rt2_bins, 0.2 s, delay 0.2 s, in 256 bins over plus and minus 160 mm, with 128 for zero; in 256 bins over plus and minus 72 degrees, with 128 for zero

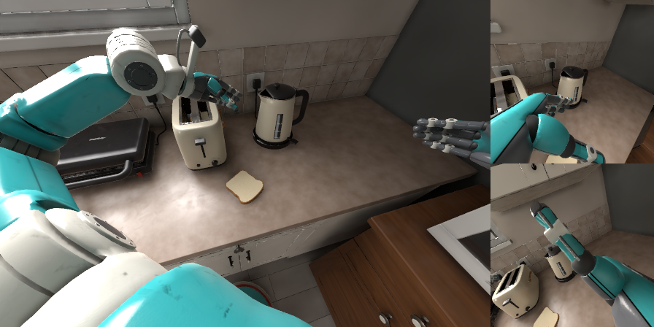R 358 -90 359, -4 95 -31, 99 0 -13, 47, tips 81 13 28, 14 69 82, 3 70 83, -8 70 80, -19 69 68. L 340 202 337, 30 -79 -54, -86 -47 21, 63, tips 10 8 81, 14 -69 82, 3 -70 83, -8 -70 80, -19 -69 68. Camera 90 39 503, 56 32 -76, 50 -87 0

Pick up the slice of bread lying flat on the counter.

0 128 128 128 128 128 128 66 128 128 128 128 128 128 128 128 128 128 128 128 128 128 128 126 134 107 119 117 133 0 128 128 128 128 128 128 128 128 128 128 128 128 128 128 128
